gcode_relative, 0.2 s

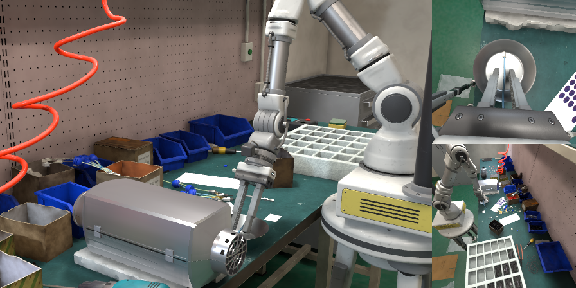R 270 256 34, -1 52 -85, 100 0 -1, 22. Camera -240 1157 488, 52 -81 -25, -84 -54 2

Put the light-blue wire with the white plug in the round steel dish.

G91 G1 X-0.2 Y-0.8 Z18.5 A0.0 B0.0 C0.0 S27.0
